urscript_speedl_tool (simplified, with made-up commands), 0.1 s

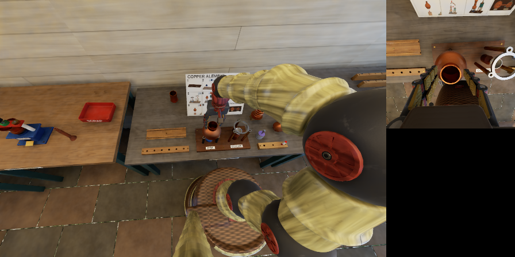R 112 649 375, 0 100 1, 100 0 7, 67. Base. Camera 872, 0 88 47, 100 0 0

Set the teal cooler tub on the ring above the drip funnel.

speedl(in_tool([0.000, -0.001, -0.103, 0.00, 0.00, 0.00]), a=5)
rq_move(125)
set_base([0.000, 0.000, 0.00])
